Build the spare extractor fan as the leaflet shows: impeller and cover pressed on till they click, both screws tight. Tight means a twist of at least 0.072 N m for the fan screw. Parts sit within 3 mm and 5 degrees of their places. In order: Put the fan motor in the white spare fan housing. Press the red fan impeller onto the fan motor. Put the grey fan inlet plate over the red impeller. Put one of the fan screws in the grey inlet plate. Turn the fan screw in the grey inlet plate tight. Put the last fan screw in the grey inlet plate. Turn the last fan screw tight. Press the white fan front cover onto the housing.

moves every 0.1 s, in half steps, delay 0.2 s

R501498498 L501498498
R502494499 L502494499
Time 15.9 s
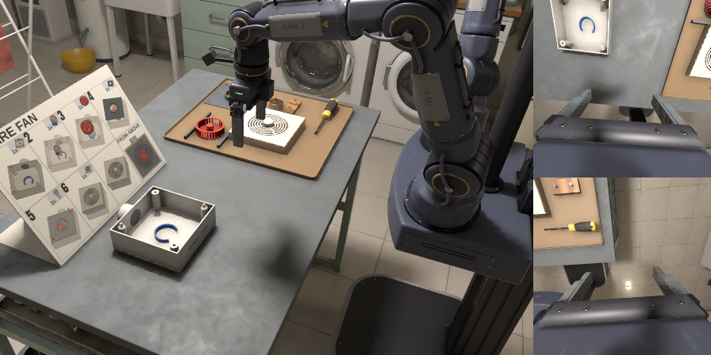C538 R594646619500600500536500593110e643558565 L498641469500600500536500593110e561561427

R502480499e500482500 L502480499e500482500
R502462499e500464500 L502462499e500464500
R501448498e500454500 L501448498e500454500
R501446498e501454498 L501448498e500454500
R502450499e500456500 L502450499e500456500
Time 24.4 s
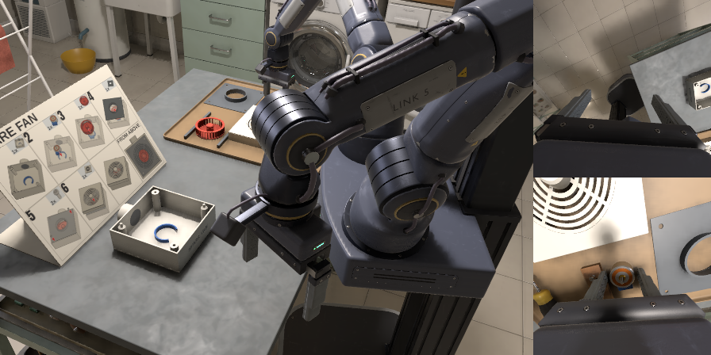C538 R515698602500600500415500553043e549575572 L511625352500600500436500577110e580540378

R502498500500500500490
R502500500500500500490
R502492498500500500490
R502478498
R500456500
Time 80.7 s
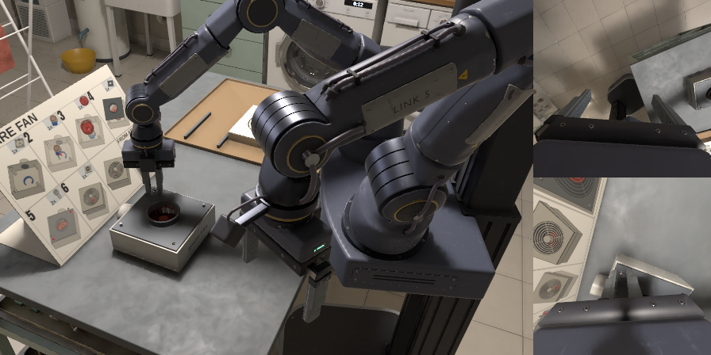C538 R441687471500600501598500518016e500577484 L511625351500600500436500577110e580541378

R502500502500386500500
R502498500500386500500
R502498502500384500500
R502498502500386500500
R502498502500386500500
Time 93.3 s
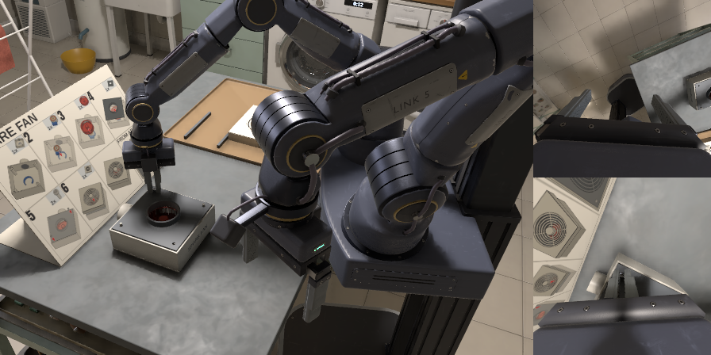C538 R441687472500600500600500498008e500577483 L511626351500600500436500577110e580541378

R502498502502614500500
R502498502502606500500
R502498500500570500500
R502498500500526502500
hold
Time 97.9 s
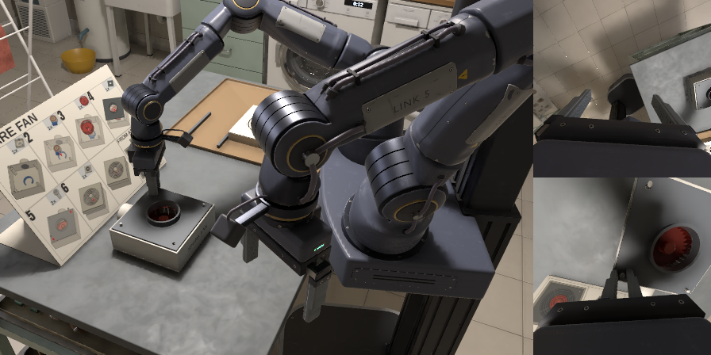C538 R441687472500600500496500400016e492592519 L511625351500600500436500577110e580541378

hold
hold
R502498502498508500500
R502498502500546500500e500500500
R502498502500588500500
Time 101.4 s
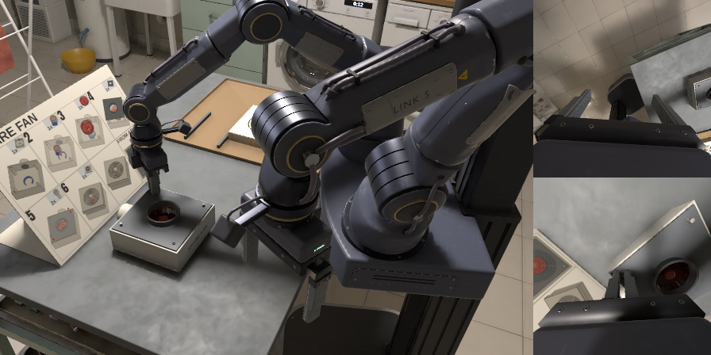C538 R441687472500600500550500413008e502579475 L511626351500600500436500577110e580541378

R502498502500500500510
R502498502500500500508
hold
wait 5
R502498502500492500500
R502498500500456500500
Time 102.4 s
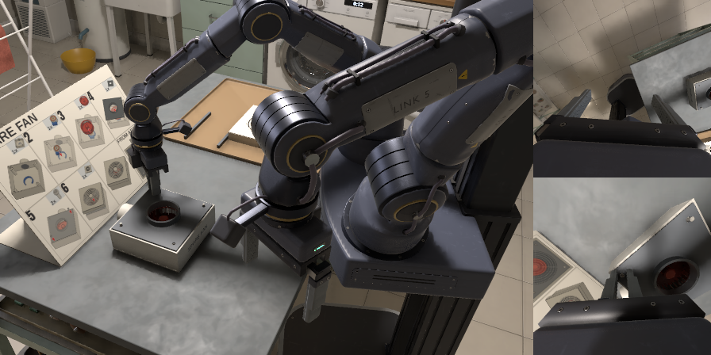C538 R441687472500600500550500413016e502579475 L511626351500600500436500577110e580541378

R502500500500414500500
R502500502500390500500
R502498502500386500500
R502498502500382500500
R502498502498384500500
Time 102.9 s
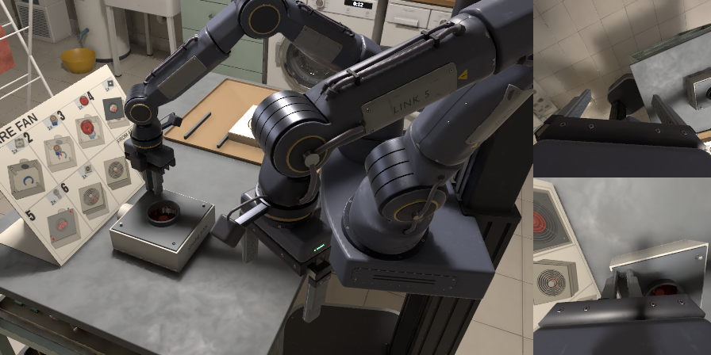C538 R441687472500600501590500457016e501578479 L511626351500600500436500577110e580541378

R502498502498388500500e487500546
R502498502500386500500
R502498502500384500500
R502500500500386500500
R502498502500384500500
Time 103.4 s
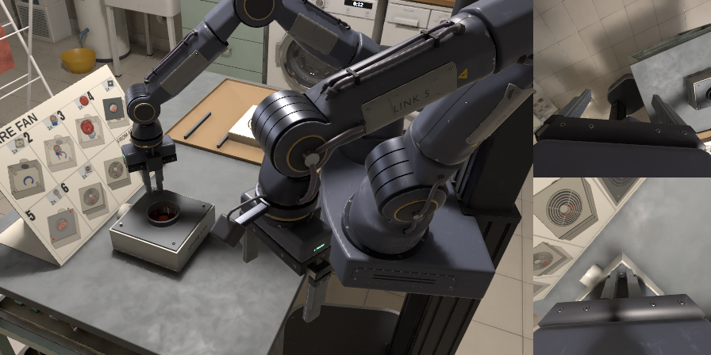C538 R441687472500600501578500563016e498577491 L511626351500600500436500577110e580541378

R502498502500388500500
R502498502500386500500
R502500502500384500500
R502498500498384500500
R502498500498386500500
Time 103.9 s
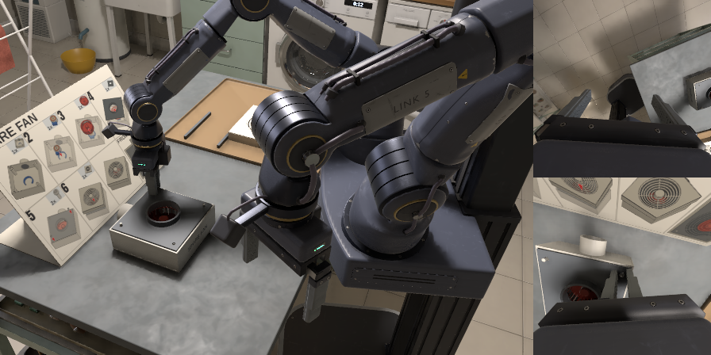C538 R441687472500600500486499599016e496579500 L511626351500600500436500577110e580541378

R502498502500384500500
R502500502500386500500
R502500500500388500500
R502498500500386500500
R502498500500384500500
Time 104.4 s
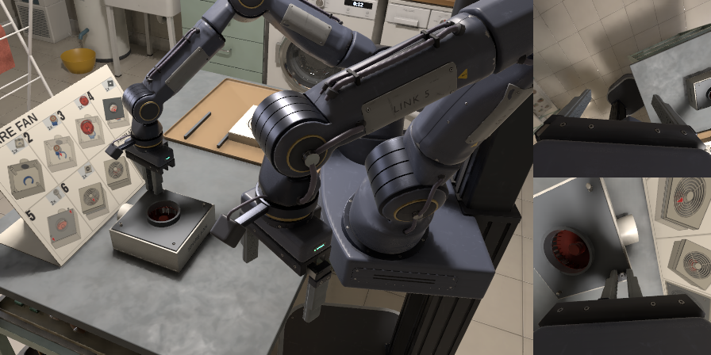C538 R441687472500600500409500541016e494583508 L511626351500600500436500577110e580541378

R502498502500384500500
R502500502498386500500e496524534
R502500502498386500500
R502500502500388502500
R502498500500384502500
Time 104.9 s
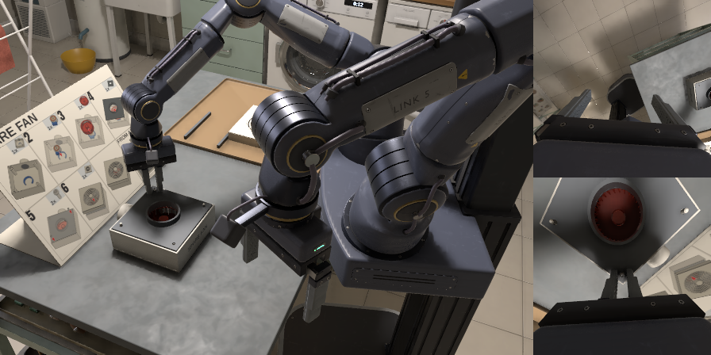C538 R441687472501600500412500452016e493587514 L511626351500600500436500577110e580541378

R502498500500386500500
R502498502500394500500
R502498502500430500500
R504498502500472500500
hold
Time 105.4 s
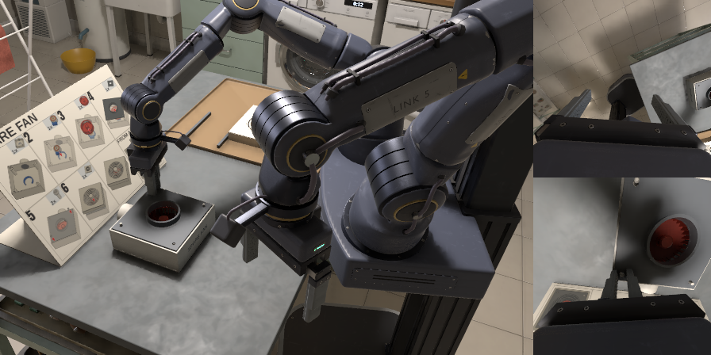C538 R441687472500600500491500400016e492592519 L511625351500600500436500577110e580541378

R502498500498500500484
hold
hold
hold
hold
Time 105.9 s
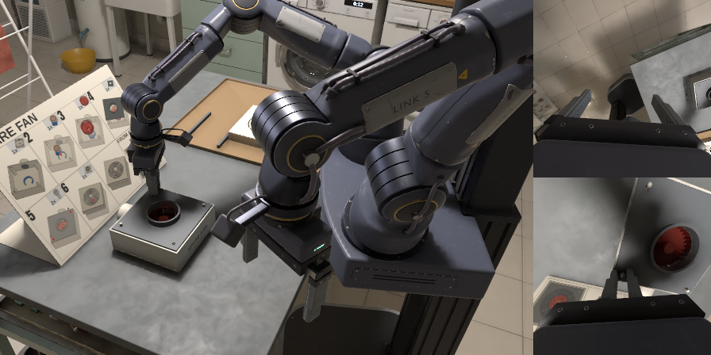C538 R441687472501600500496500400016e492592520 L511625351500600500436500577110e580541378

hold
R502500502500508500500
R502500502500546500500
R502500500502588500500
R502500500502610500500e502486482
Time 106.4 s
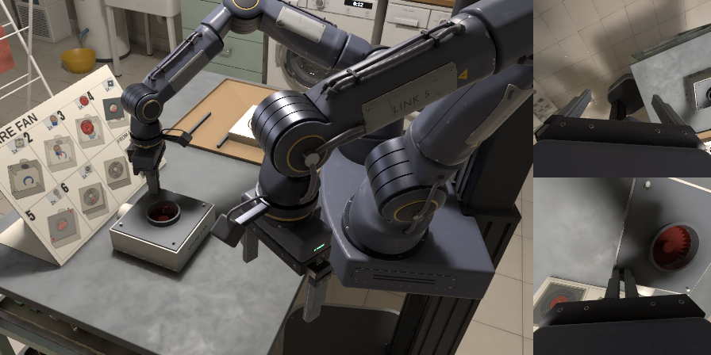C538 R441687472501600500491500400008e492592519 L511625351500600500436500577110e580541378

R502500502500614500500
R502500502500616500500
R502500502500616500500
R502500502502618500500
R502500502502616500500
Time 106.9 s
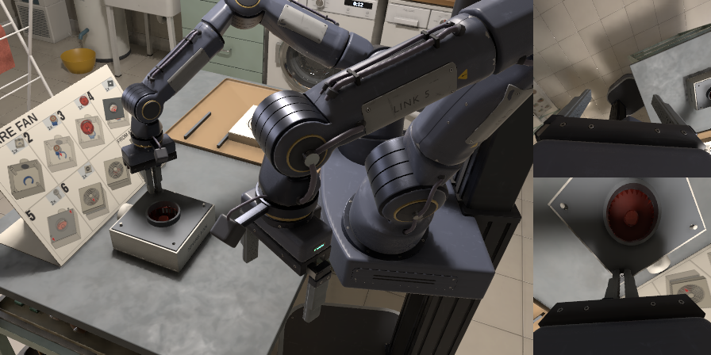C538 R441687472500600499409500459008e493587514 L511626351500600500436500577110e580541378

R502500502500614500500
R502500502500616500500
R502500502500616500500
R502500502500616500500
R502500502500616500500
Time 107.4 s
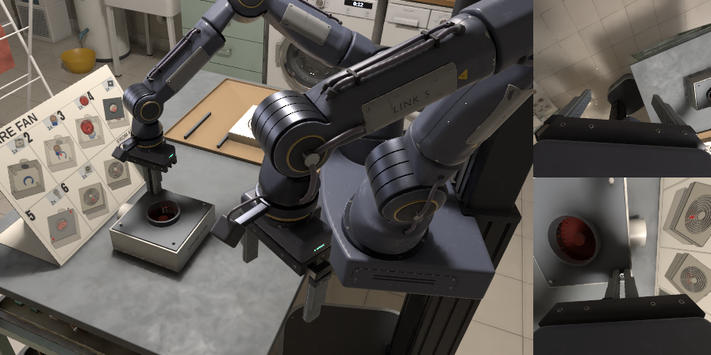C538 R441687472499600499418500557008e495582507 L511626351500600500436500577110e580541378

R502500502500616498500e504492472
R502500502500616498500
R502500502500614500500
R502500502502614500500
R502500502502614500500
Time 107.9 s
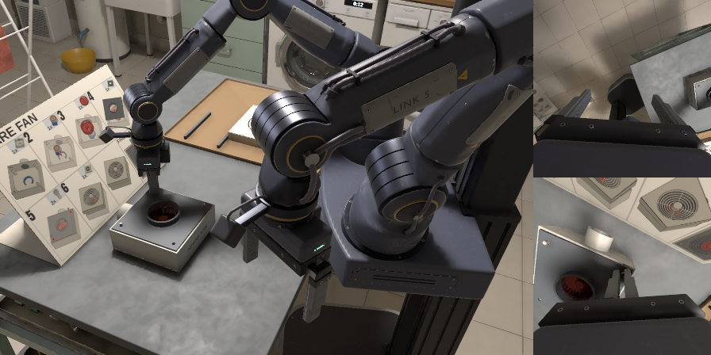C538 R441687472500600500496500600008e496580501 L511626351500600500436500577110e580541378

R502500502500614500500
R502500502500614500500
R502500500500616500500
R502500500502616500500
R502500500502614500500
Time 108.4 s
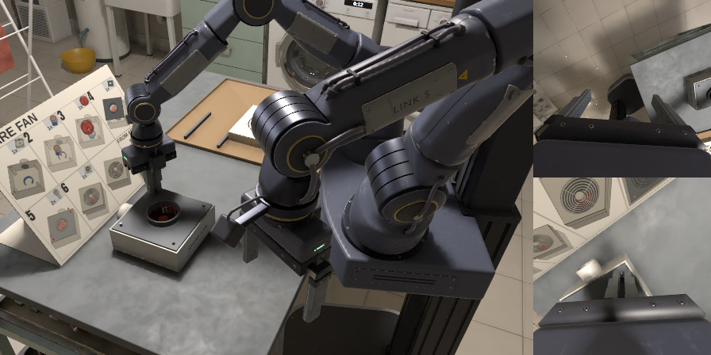C538 R441687472500600500583500556008e498578491 L511626351500600500436500577110e580541378

R502500500500614500500
R502500500500616500500e506502470
R502500502500612500500
R502500502500616500500
R502500502500608500500
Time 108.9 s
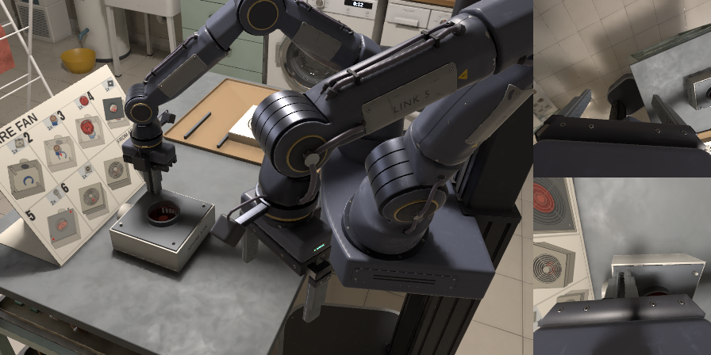C538 R441687472501600500586499449008e501578480 L511625351500600500436500577110e580541378

R502500502502568500500
hold
R502500502500504502500
hold
hold
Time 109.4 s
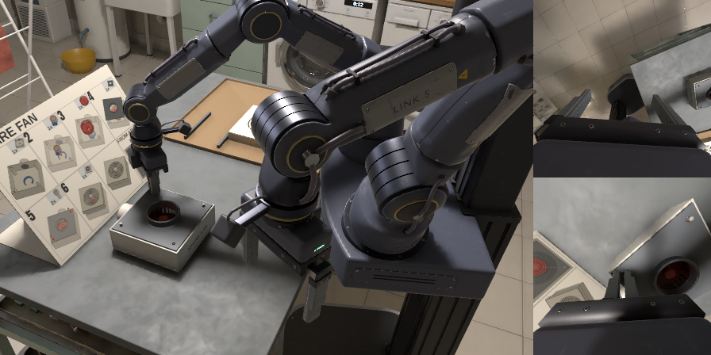C538 R441687472501600500550500413008e502579475 L511626351500600500436500577110e580541378

R502500502500500500510
R502500502500500500508
hold
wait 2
R502498500
R502498500500492500500
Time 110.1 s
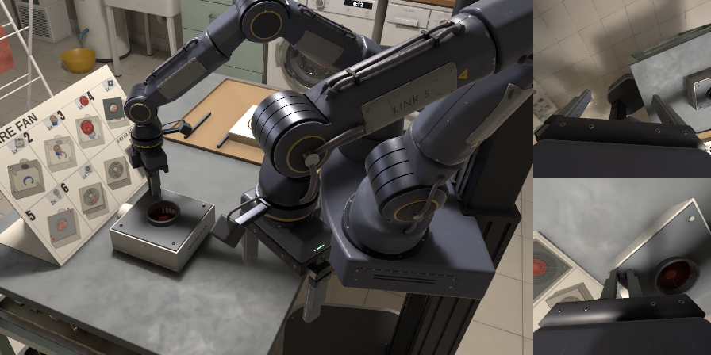C538 R441687472500600500550500413016e502578475 L511626351500600500436500577110e580541378

R502498500500456500500
R502498502500418500500
R500498502500396500500
R502498502500392500500
R502498502500390500500
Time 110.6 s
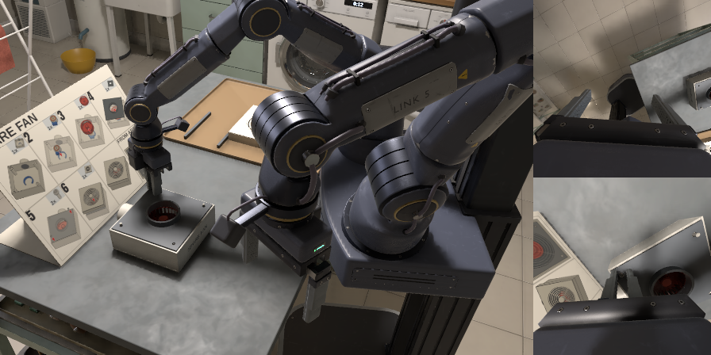C538 R442687471500600500579500438016e501578479 L511626351500600500436500577110e580541378

R502498502500392500500
R502498502498390500500
R502498502498392500500
R502498502500390500500
R502500500500388500500
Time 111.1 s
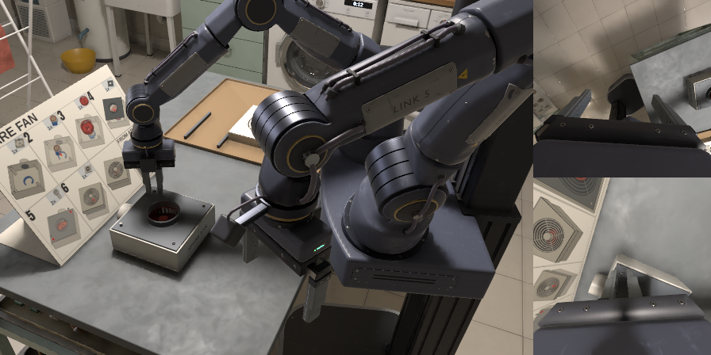C538 R441687472500600500595500530016e499577489 L511626351500600500436500577110e580541378

R502498500500392500500
R502498502500390500500
R502498502500392500500
R502500502500392500500
R502500502500390500500
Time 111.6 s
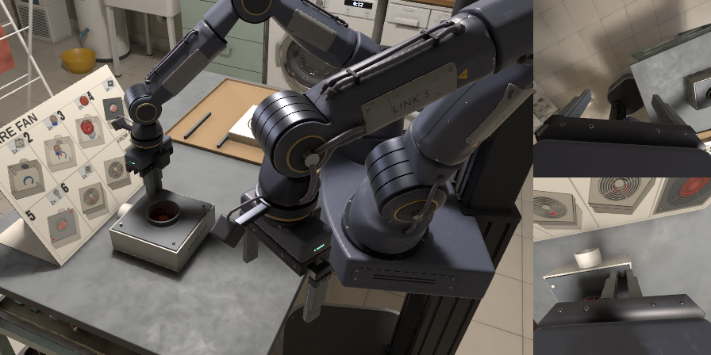C538 R441687471500600500529500596016e497578497 L511626351500600500436500577110e580541378

R502498502500388500500e492516540
R502498502498390500500
R502498502498390500500
R502498500500390500500
R502500500500390500500
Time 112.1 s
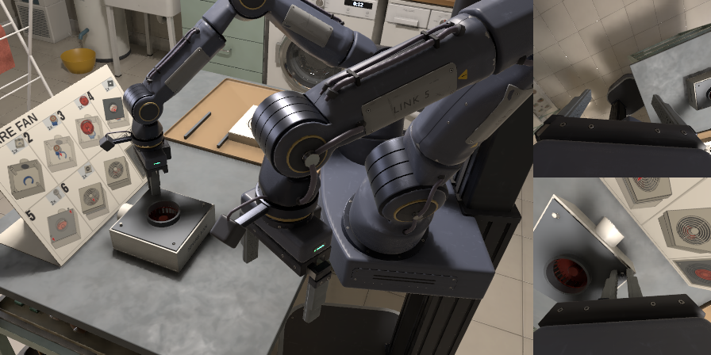C538 R441687472500600500437500577016e495582506 L511626351500600500436500577110e580541378

R502500500500392500500
R502498502500390500500
R502498500500392500500
R502500502500390500500
R502500500500390500500
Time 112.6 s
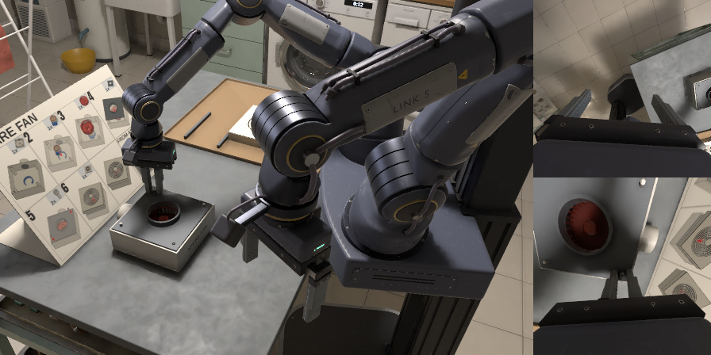C538 R441687471500600500400500501016e494585511 L511625351500600500436500577110e580541378

R502498502498398500500
R502498500498432500500
R502498502
R502498500500496502500
R502498502500500502484
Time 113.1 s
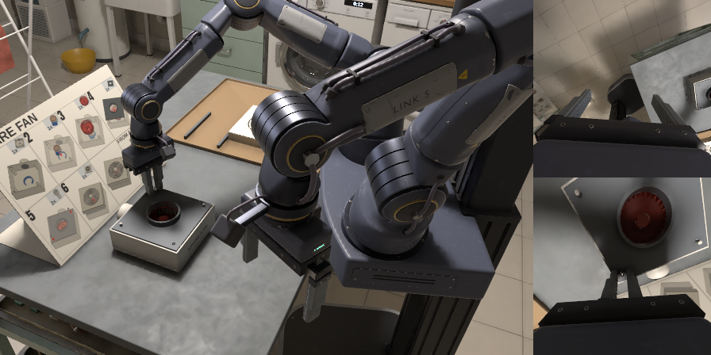C538 R441687472501600500436500424016e493589516 L511625352500600500436500577110e580541378

hold
hold
hold
hold
hold
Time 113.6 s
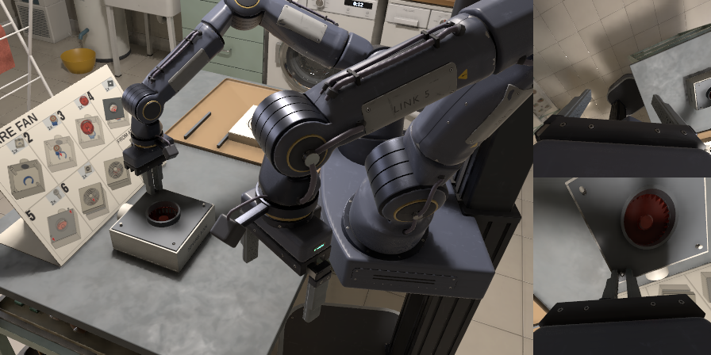C538 R441687472500600500436500423009e493589516 L511625351500600500436500577110e580541378

R502498500500508500500
R502498500500544500500
R502498500500584500500
R502500500500606500500e502488482
R502500500500608500500
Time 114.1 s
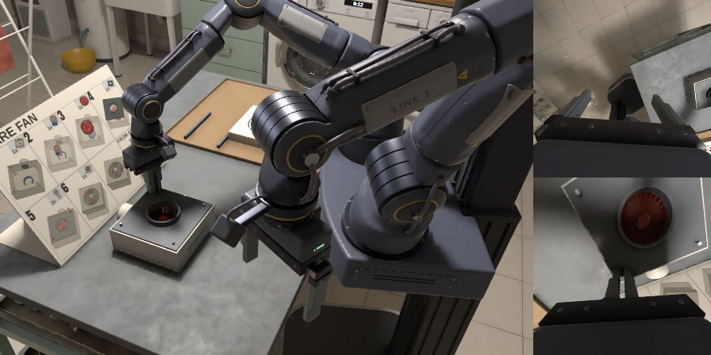C538 R441687472500600500422500438007e493587515 L511625352500600500436500577110e580541378

R502500500500610500500
R502500500500608500500
R502500500500608500500
R502500500500610500500
R502500500500608500500
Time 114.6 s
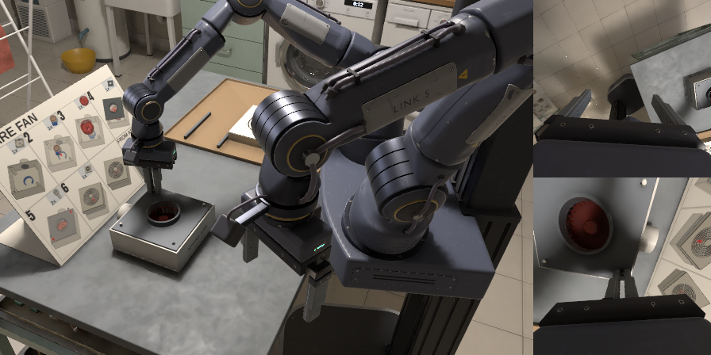C538 R441687472499600500402500519007e494584510 L511625352500600500436500577110e580541378

R502500500500610500500
R502500502500610500500
R502500502500610500500
R502500502500610500500
R502500502500610500500
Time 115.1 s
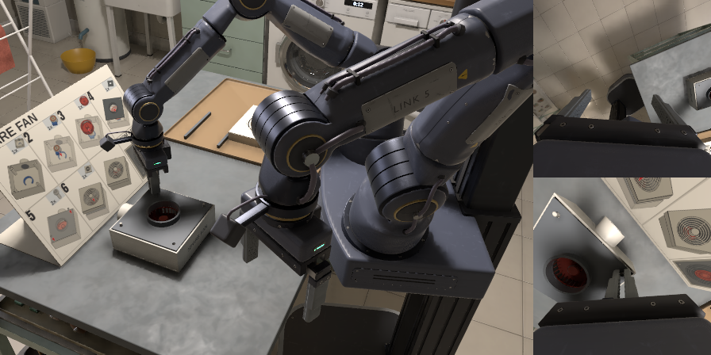C538 R441687472500600500460499592007e496580502 L511626351500600500436500577110e580541378

R502500502500608500500
R502500502500610500500e504496472
R502500502500610500500
R502500502500610500500
R502500502500608500500
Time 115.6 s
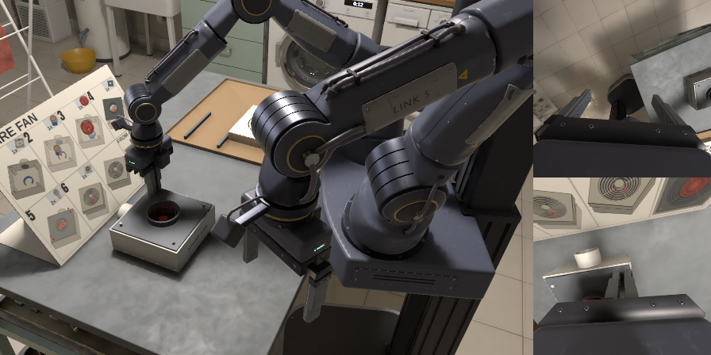C538 R441687472500600500562500578007e498578493 L511625351500600500436500577110e580541378

R502500502502604500500
R502498502500474500500
hold
hold
hold
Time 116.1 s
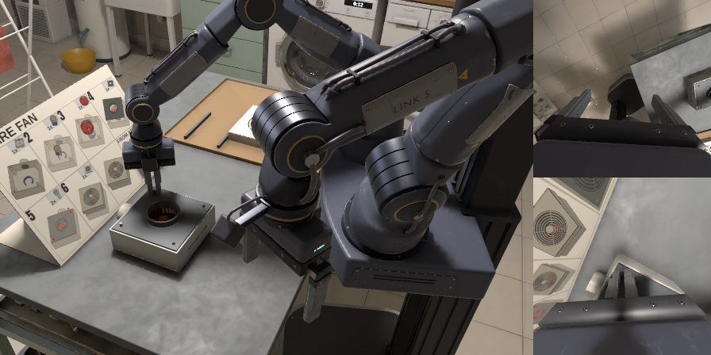C538 R441687472500600500588499547007e498577490 L511626351500600500436500577110e580541378

hold
R502498502500518500500
R502498502500536500500
R502498502500544500500
R502498500500544500500
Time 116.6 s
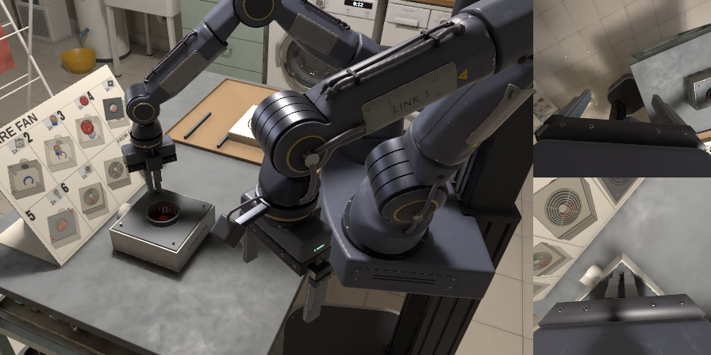C538 R441687472501600500592499540007e499577489 L511626351500600500436500577110e580541378

R502498500500544500500
R502498500500544500500
R502498502500534502500
R502498502500522502500
R502498502500516500500
